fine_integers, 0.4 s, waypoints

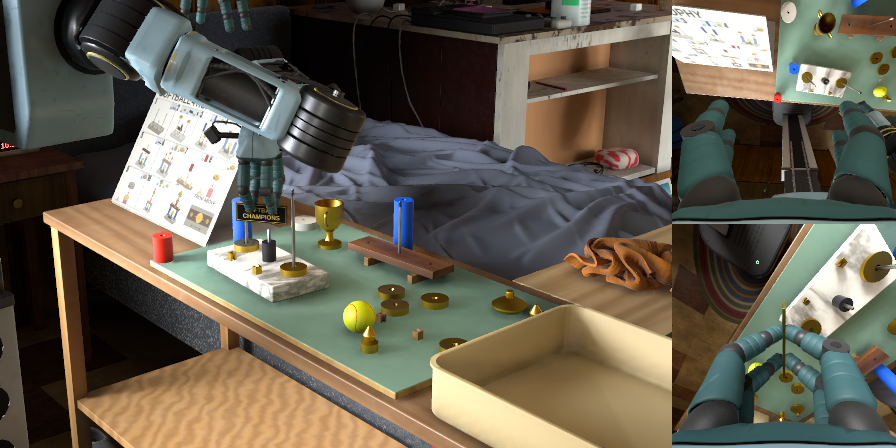R 355 -156 179, 0 -1 -100, 84 55 0, 0, tips 19 -6 130, 19 6 131, -19 6 131, -19 -6 131. L 468 98 442, 0 0 -100, 0 -100 0, 112, tips 19 66 131, 19 -66 131, -19 -66 131, -19 66 131. Base. Camera -628 -1339 654, 66 68 -31, 72 -70 0
35485,-15607,17927,14951,27607,-104,0,1861,-578,12952,1857,599,13052,-1857,561,13082,-1857,-619,13065,46790,9761,44223,-31397,-6,34,11170,1858,6610,13104,1857,-6606,13105,-1857,-6606,13105,-1857,6614,13101,0,0,0

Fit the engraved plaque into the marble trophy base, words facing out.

37913,-8255,17837,22496,21915,47,0,1861,2126,11049,1857,-3517,9309,-1857,-3541,9158,-1857,3499,9320,46786,9790,44217,-31408,-5,44,11170,1858,6610,13104,1857,-6606,13105,-1857,-6606,13105,-1857,6614,13101,1,5,-2
